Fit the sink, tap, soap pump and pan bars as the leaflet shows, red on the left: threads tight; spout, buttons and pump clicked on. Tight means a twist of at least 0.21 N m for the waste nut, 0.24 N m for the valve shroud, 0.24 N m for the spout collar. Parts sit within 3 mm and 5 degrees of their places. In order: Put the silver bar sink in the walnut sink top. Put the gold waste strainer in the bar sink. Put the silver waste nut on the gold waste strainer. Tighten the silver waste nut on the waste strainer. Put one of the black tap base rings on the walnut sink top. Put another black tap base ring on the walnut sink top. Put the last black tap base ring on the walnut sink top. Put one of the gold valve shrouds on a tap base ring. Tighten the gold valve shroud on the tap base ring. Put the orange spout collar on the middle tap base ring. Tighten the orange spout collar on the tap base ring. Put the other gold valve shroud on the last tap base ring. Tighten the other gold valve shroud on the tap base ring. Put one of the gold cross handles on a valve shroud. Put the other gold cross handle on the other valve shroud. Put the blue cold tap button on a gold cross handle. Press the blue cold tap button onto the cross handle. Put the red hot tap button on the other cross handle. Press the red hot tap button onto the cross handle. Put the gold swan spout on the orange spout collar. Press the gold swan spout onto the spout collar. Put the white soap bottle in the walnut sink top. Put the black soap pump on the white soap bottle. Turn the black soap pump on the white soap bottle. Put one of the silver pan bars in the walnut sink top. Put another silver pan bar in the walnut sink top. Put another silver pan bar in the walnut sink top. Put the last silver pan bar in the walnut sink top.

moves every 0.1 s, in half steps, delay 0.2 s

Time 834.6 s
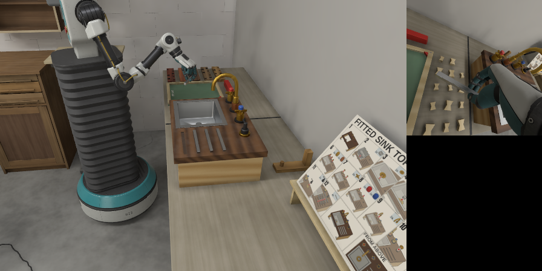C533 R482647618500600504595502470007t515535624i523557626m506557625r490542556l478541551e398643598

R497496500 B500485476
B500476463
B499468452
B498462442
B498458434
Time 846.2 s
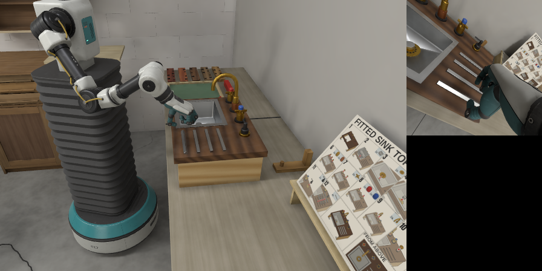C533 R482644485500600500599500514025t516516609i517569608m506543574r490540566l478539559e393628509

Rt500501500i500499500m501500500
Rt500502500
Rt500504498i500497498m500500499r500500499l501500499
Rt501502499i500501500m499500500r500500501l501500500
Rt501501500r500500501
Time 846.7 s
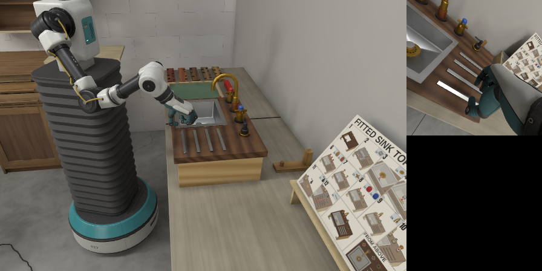C533 R482644485500600500599500514017t517523607i517567608m507543574r490540566l478539559e393628509

hold
Rt500501500
hold
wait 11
R498506501
R498520501
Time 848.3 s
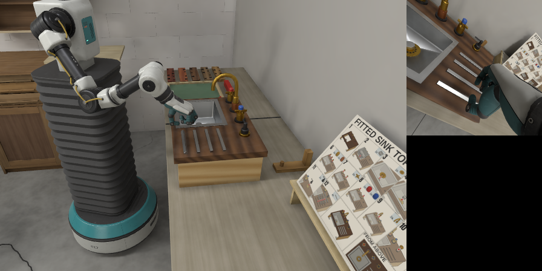C533 R482644485500600500599500514014t517527606i518567608m506543574r490540567l479539559e393628509

R498532501
R500536503
R500536503
R498536504
R497536502
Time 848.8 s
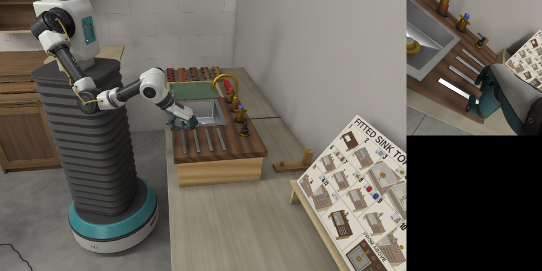C533 R482651485500600500599500514014t517527606i518567608m506543574r490540567l479539559e391629510

R498534501
R498534501500502500500
R500532503
R500524503
hold
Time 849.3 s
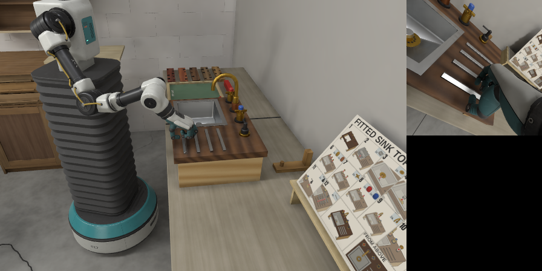C533 R482660485500600500599500513014t517527606i518567608m506543574r490540567l479539559e389631512

hold
R498496504
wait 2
R498500501
R498502501
R498504501
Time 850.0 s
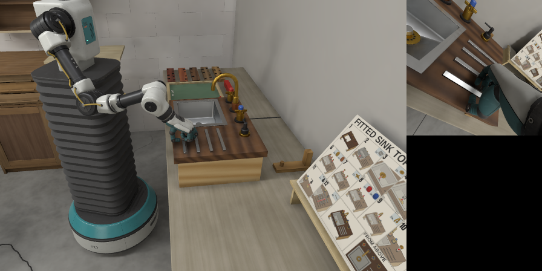C533 R482663485500600500599500513014t517527606i518567608m506543574r490540567l479539559e389632513

R498504504
R498504504
R498504504
hold
R497496502
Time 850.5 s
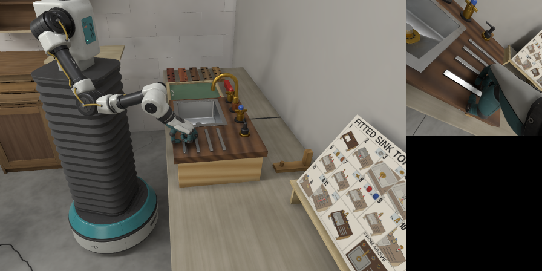C533 R483664485500600500599500513013t517527606i518567607m506543574r490540567l479539559e389632513

Ri499501501
hold
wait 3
Rt500505500i500496500
hold
Ri500495500
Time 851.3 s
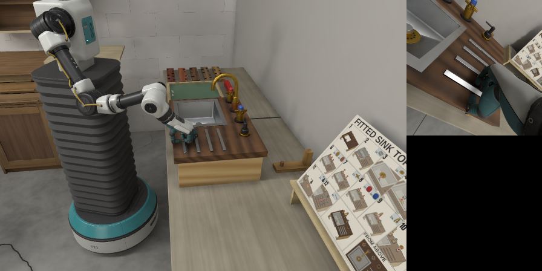C533 R482664485500600500599500513013t517527606i517567607m506543574r490540567l479539559e388632513

Ri500495500
hold
Rt500501500i500495500
Rt500502500i500495500
Rt500503500i500501500
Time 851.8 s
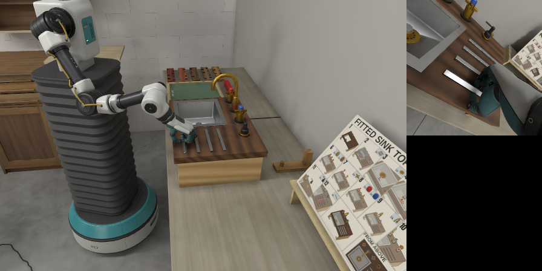C533 R482664485500600500599500513005t517532606i518562608m506543574r490540567l479539559e388632513

Rt500502500i500502500
Rt500501499i500497499r500500499
Rt501501499i501494498m501500498r500500497l500500498
Rt501502499m501500497
Ri501496499m500500497r500500497l500500497
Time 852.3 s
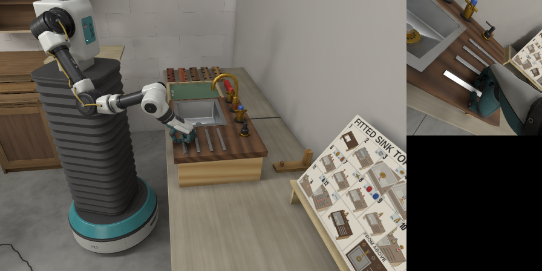C533 R482664485500600500599500513003t517534606i518560608m506543574r490540566l479539559e388632513

Rt500504498m500500497r500500497
Rl500501498
Rm500501498r500501498
hold
hold
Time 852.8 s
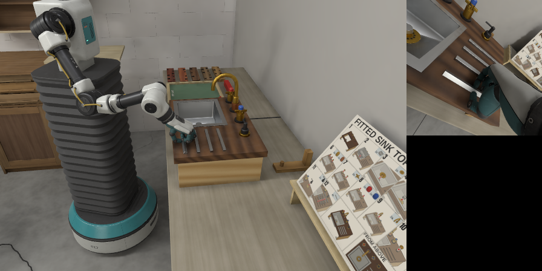C533 R482664485500600500599500513002t518534606i519559608m506543569r490540562l479540555e389632513

hold
hold
R500492503
R500486503
R497482502500500503500
R496482501499500508500t500504498i500495497m500500498r500501498l500500499
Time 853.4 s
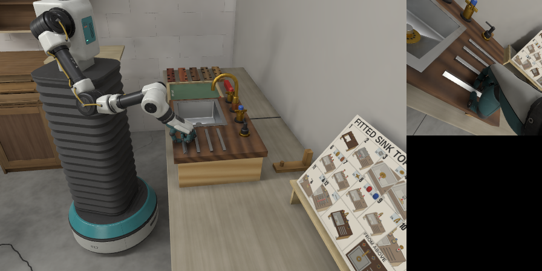C533 R482664485500600500599500513003t518534606i519559608m506544568r490541561l479540555e389632513

R494486502496500515500t501505498i501493497l500500498
R494488502497500520500t500506498m500500497r500501498l500501498
R492490503497500522500t500507497i501492496r499501498l500501498
R491492502497500522500i501493496m500501498r499501498l500501498
R491494502497498522500
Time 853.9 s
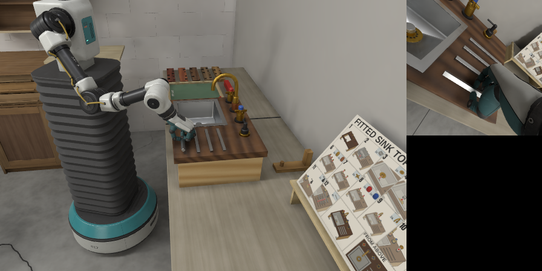C533 R481662485491600499599510513003t518533606i518558608m506544566r490542559l478541553e393630513

R490496500497498522500
R491498502497500522500m500500498r500500499
R492500503496500521500
R494500502497500512500
hold
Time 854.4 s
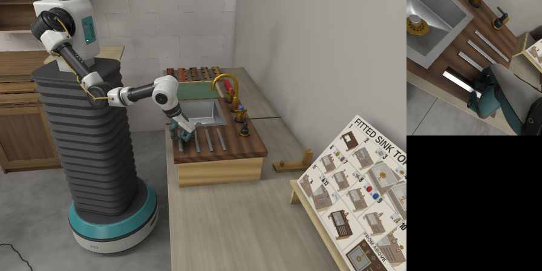C533 R479661484472596496595529513003t518533607i518558608m506545564r490543557l478542552e401625515

hold
hold
R500498503
R500500503
hold
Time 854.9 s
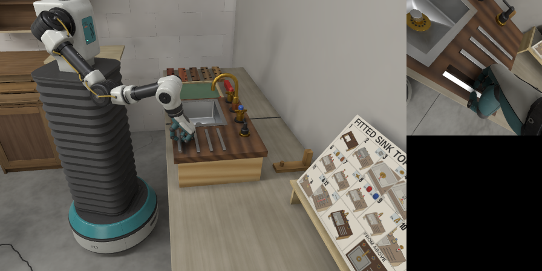C533 R478662484466594495593534513003t518533607i518558608m506545562r490543556l478542551e403623516

hold
R498500504t500506497i501495497
Rt500502499i500498499
Rt500499500i500501500
Rt500497500i499504500
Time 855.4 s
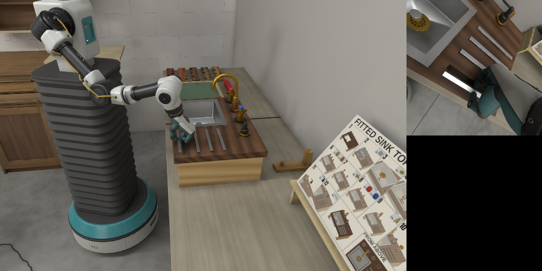C533 R478662484467594495593534513003t518533607i518558608m506545562r490543556l478542551e403623516

Rt500494501i499506500
Rt500492501i499511500m500499505r500499502l500499501
Rt500495499i499511500m500499506r500498506l501497503
Rt500499499i499510501m500500507r500500505l501498505
Ri499508501m500500506r500499503l501499503
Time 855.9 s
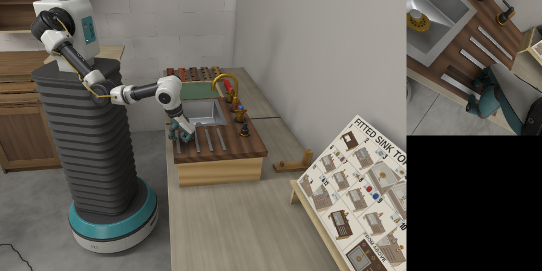C533 R478662484467594495593534513013t517526608i518564607m506544565r490542558l478541552e403623516

Rm500500505r500500502l500500502
Ri499505502r500500502l500500502
R498500501m500500502r500500502
R498498501i499503502r500500502l501500502
R498494501i499502502r500500502l501500502
R498486501
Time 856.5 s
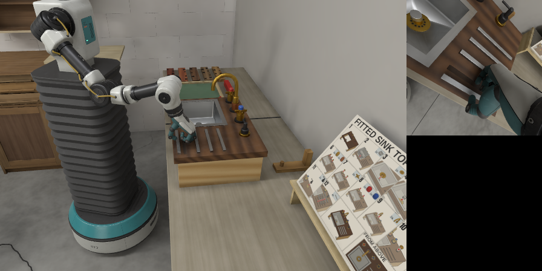C533 R478662484467594495593533513016t517526607i517570607m506544573r490541564l478539557e403623516

R498474501500500500500i500500501r500499501l500500501
R500460503501500494500i501497500
R498446504503500475500i501496499
R494440505506500458500
R494442505507500452500
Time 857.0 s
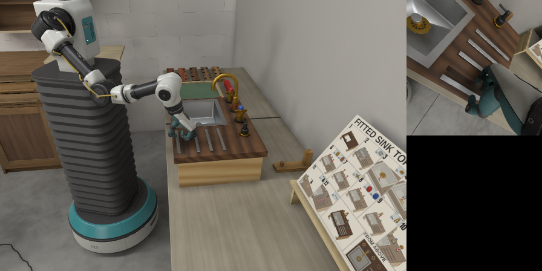C533 R478658484468595495594532513016t517526607i517571609m506544574r490540566l479539559e403623516

R494450505506500458500
R498470504503500475500
hold
hold
R501498504500500500500
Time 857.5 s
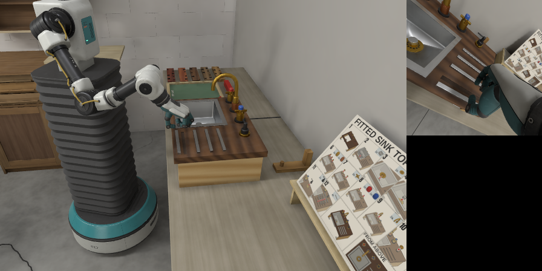C533 R478646485500600500599501513015t517526607i517568608m506544574r490540566l479539559e389630508

hold
R497496502t500500501i500501502m500500501
Rt500494508i499508510m499501511
Rt500481516i501523517m498512533
Rt499469515i502529513m499541546
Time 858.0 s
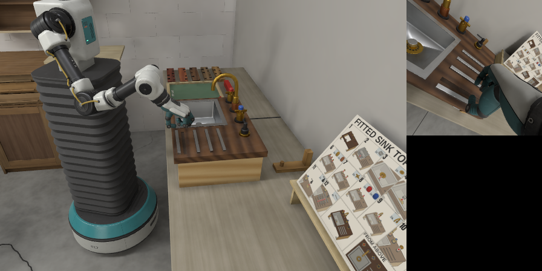C533 R479647485500600500599500514015t517526607i517568609m506544574r490540566l479539559e388630508

Rt500469507i506526504m501555536
Rt498481500i506514499m502548516
Ri504506499m501526503
Rm500510500
Rt499499500
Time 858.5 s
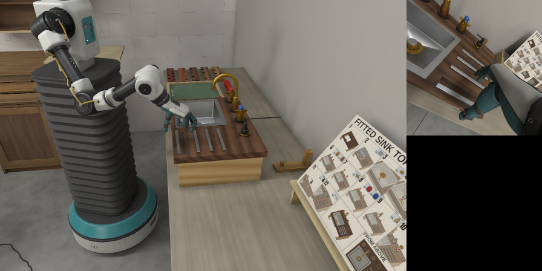C533 R479647485500600500599500514088t517492624i521602625m505589625r490540566l478539559e388630508

hold
hold
hold
R494508502t500502501i500497501m500498500
R488522501500498500500t500511501i500485501m500488500
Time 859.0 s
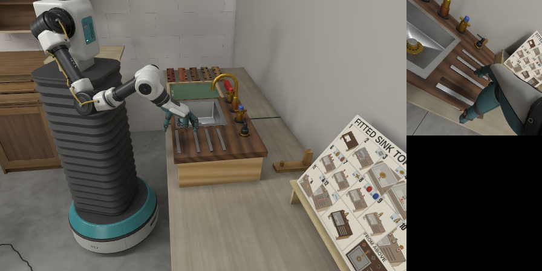C533 R479647485500600500599500514096t515488623i523606624m506606626r490540566l479539559e388630508

R487532500t500511501
R488532501t500513501i500489500m500489500
R491530502t500512500i500489500m500489500
R495528504t500512500i500488500m500488500
R498526504500498500500t500511500i500489500m500488500
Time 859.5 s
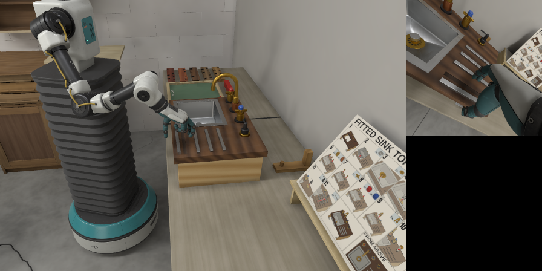C533 R477653485500600500599500514074t515502625i523589626m506592626r490540566l478539559e385632508

R498522504t500511500i500489500m500488500
Rt500510500i500488500m500488500
R498502501t500509500i500489500m500487500
Rt500510500i500494500m500494500
Rt500503500m500495500
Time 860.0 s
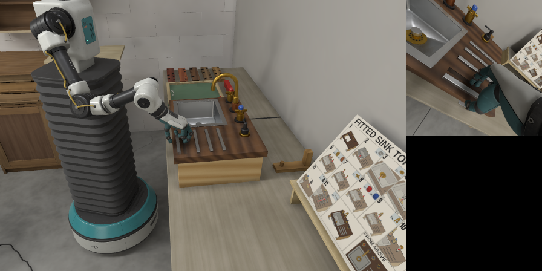C533 R476659485500600500599500515037t515519625i523570626m506573626r490540566l478539559e383633509

Rt500504500
Rt500505500i500494500m500494500
Rt500506500m500494500
Rt500506500i500494500m500494500
Rt500506500i500494500m500494500
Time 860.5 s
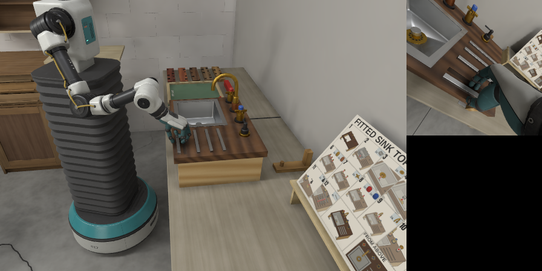C533 R477659485500600500599500515023t515527625i523565626m506565626r490540566l479539559e383633509

Rt500506500i500494500m500494500
Rt500506499m500494499
Rt500506498i500496498m500497498
Rt501514495i499494497m500495496r500500498l500501498
Rt502521492i498491496m500492495r500500497l501500497
Rt502521492i498490496m500491495r500500497l501501497
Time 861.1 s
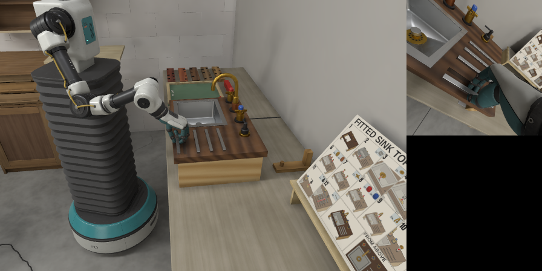C533 R477659485500600500599500515008t515533625i524556626m506556626r490540566l478539559e383633509

Ri498489496r500500497l501501498
Rm499490496r500500497l501501498
Rr500500497l500500498
hold
Rr500501497l500500498
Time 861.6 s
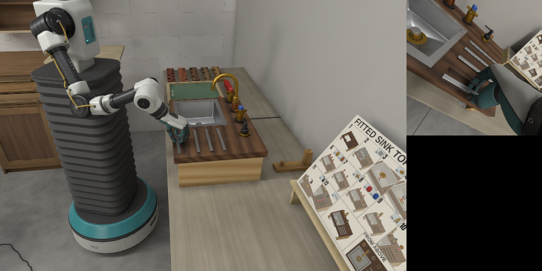C533 R477659485500600500599500515007t515535624i525556626m507557625r490540561l479540555e383633509

R500492503
R500482503
R505470504500502500500m499490495r500501498l500501498
R521462504500506500500
R534464509500508500500
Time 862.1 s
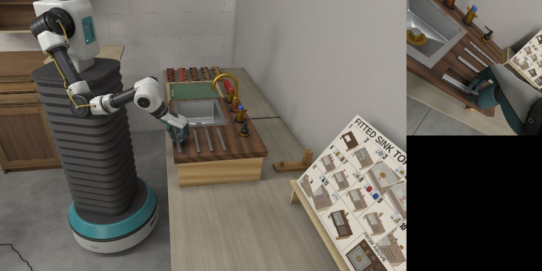C533 R477658485500600500599500515007t515535624i525556626m507557626r490541558l479540553e383633509

R532490509500506500500t503520493r500501499l500501499
R518516507500504500500
R504520502
hold
hold
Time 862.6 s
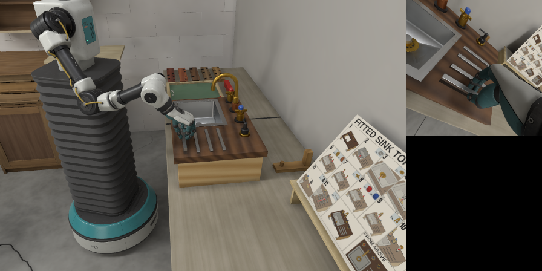C533 R483656486500600501599500511007t516535624i525556626m507557626r490542556l478542551e390631512

hold
hold
R498500504
R497504502498498501500
R497508502
R498504501
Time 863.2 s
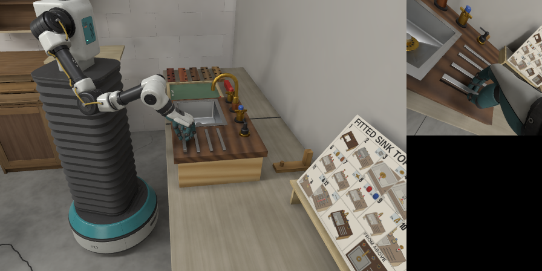C533 R483657486500600500599500510007t516535624i525556626m507557626r490542556l478542551e390631512

R500502503
R500500503
hold
R498498501
hold
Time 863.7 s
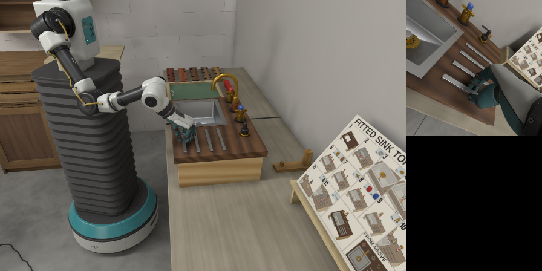C533 R483659486499600500599501511007t516535624i525556626m507557626r490542556l478542551e390632513

Rt504521492m498490495r499501500
hold
hold
Rt502511497i498495498m500495498
R500494503t499500500i500499500m501500500r501500500
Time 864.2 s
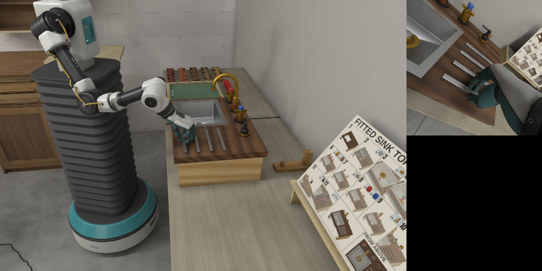C533 R483659486499600500599501511007t516535624i525556626m506557625r490543556l478542551e390632513

R500488503t500498500i500502500m501502500
R498478504t500496500i500504500m500504500
R497462502t500491499i500512499m500511499r500499502l500499501
R494446505t500480500i500522500m500521500r499500504l501498505
R477424513t500474500i500528500m500528500r499499504l500498504
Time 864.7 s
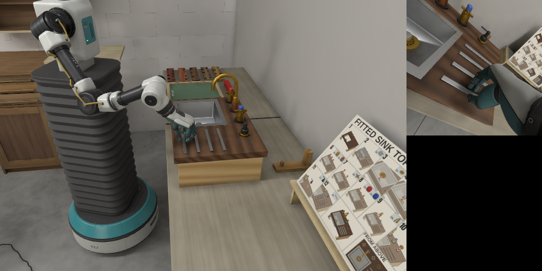C533 R483657486499600500599501511013t516531625i524559626m507560626r491543556l478542551e390631513

R453406521t500481500i499520500m500520500r500497504l501498505
R423410531r500497504l500499504
R402422539l501500504
R394434542r500500502
R399440542r500500502
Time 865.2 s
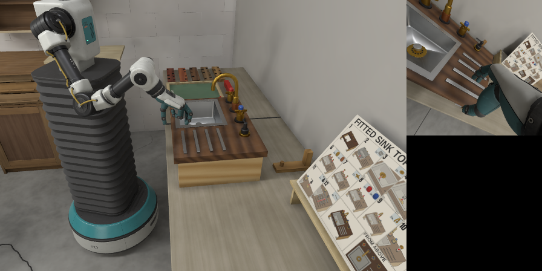C533 R472638489500600499599500511069t515505624i524589626m507589625r490539563l478539557e387631509

R420454533l500500501
R444468525r500500502
R471482515r500501501
hold
hold
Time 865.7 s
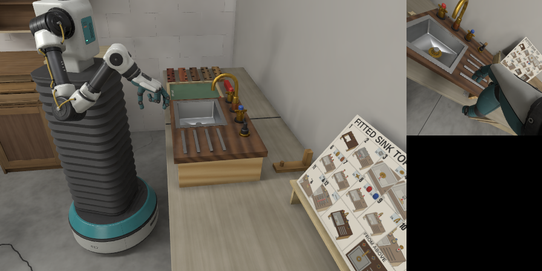C533 R452627497500600499599500511069t515504624i524589625m507589625r490539566l478539560e371632498

hold
hold
hold
R501498502
hold
hold
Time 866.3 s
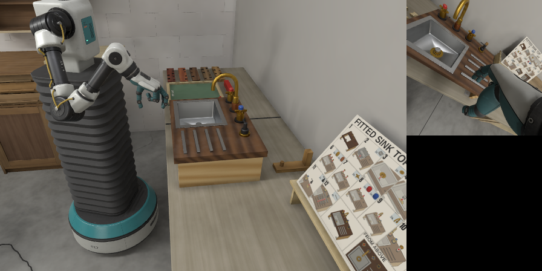C533 R452627497499600500599501511069t515504624i524589625m507589625r490540566l479539560e370632497

hold
hold
hold
hold
hold
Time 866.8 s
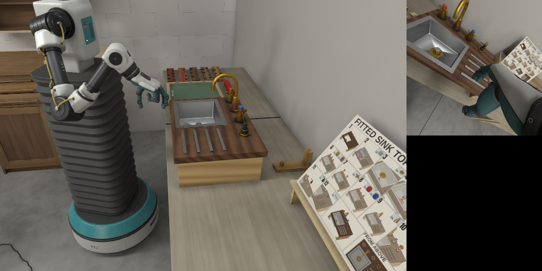C533 R452627497499600500599501511069t515505624i524589625m507589625r490540566l479539560e370632497

hold
hold
hold
hold
hold
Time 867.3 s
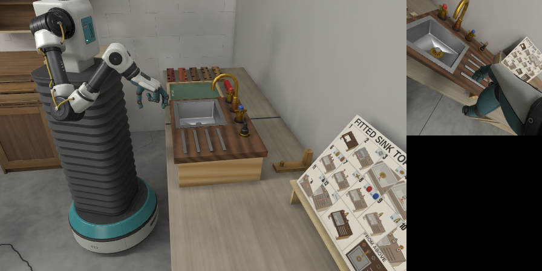C533 R452627497499600500599501511069t515505624i524589625m507589625r490540566l479539560e370632497

done
